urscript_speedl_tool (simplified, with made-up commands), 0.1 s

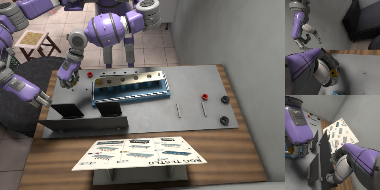R -394 564 293, 0 100 0, 88 -1 -48, 38, tips 15 20 124, 24 73 126, 6 74 125, -10 40 66. L -320 616 417, 0 100 0, 66 0 75, 23, tips 15 -26 124, 24 -63 125, 7 -64 125, -10 -41 60. Base. Camera 797, 1 87 49, 100 -1 0

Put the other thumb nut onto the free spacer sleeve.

right: speedl(in_tool([0.000, 0.000, 0.000, 0.00, 0.00, 0.00]), a=5)
right: rq_move(152)
right: set_thumb([0.000, 0.000, 0.000])
right: set_index([0.000, 0.000, 0.000])
right: set_middle([0.000, 0.000, 0.000])
right: set_ring([0.000, 0.000, 0.000])
left: speedl(in_tool([-0.137, 0.192, -0.014, 0.00, 0.00, 0.00]), a=5)
left: rq_move(233)
left: set_thumb([0.000, 0.000, 0.000])
left: set_index([0.000, 0.000, 0.000])
left: set_middle([0.000, 0.000, 0.000])
left: set_ring([0.000, 0.000, 0.000])
set_base([0.000, 0.000, 0.00])
